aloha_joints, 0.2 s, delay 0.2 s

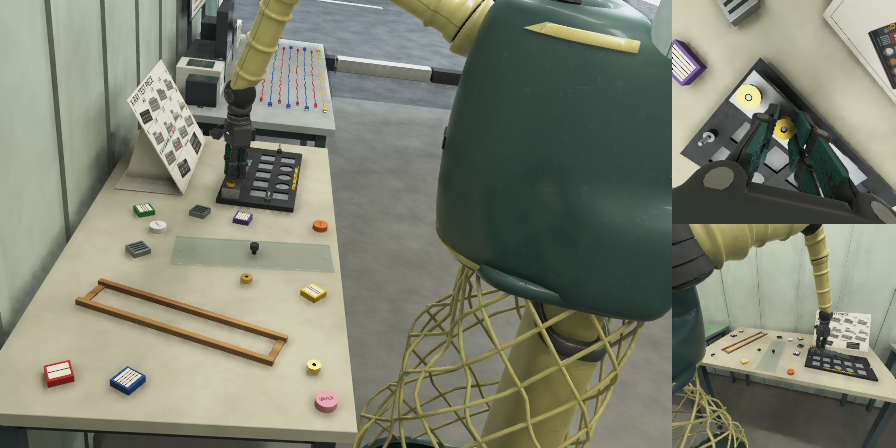R joints 115 10 -10 92 15 -23 115, 754 -403 72, 0 0 -100, 63 -78 0, 23. Torso joints 840. Base. Camera 233 1157 835, 12 -87 -48, -97 -20 13
[2.007, 0.167, -0.182, 1.608, 0.254, -0.404, 2.001, 0.21, 0.840, 0.000, 0.000, 0.000]

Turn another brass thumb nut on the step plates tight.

[1.999, 0.114, -0.238, 1.609, 0.437, -0.425, 2.256, 0.14, 0.841, 0.000, 0.000, 0.000]
